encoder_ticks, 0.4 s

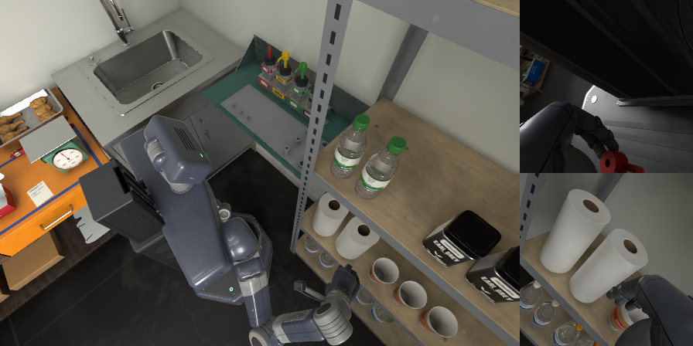R joints 106 62 -36 108 94 -115 -26, 252 -457 845, 0 0 -100, 94 34 0, 96, tips 15 -12 123, 21 106 124, 4 106 125, -13 107 122, -28 104 102. L joints -37 -27 -16 81 39 -49 -115, 43 -4 338, 14 -14 -98, 73 68 1, 20, tips 16 -28 124, 24 -62 126, 6 -64 125, -10 -42 56, -22 -42 51. Torso joints 336. Base. Camera 59 -432 1744, 23 43 -87, 82 -57 -7
3258,2752,1642,3275,3120,737,1748,96,15,-12,123,21,106,124,4,106,125,-13,107,122,-28,104,102,1627,1742,1865,2974,2497,1487,739,20,16,-28,124,24,-62,126,6,-64,125,-10,-42,56,-22,-42,51,336,0,0,2048

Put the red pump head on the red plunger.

3258,2752,1642,3275,3120,737,1748,96,15,-12,123,21,106,124,4,106,125,-13,107,122,-28,104,102,1680,1750,1878,3024,2452,1417,907,5,17,-44,120,23,-53,123,6,-58,123,-10,-43,56,-21,-41,51,336,0,0,2048
